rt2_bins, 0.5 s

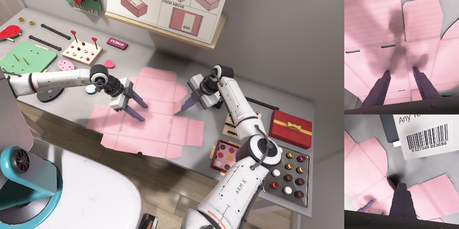R 565 -133 847, -8 38 -92, -56 -78 -27, 0. L 487 33 819, 11 -54 -83, 98 20 0, 58. Base. Camera 90 -192 1601, 48 11 -87, 34 -94 7

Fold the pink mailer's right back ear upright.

0 120 167 125 87 119 129 254 128 128 128 129 128 129 140 128 128 128
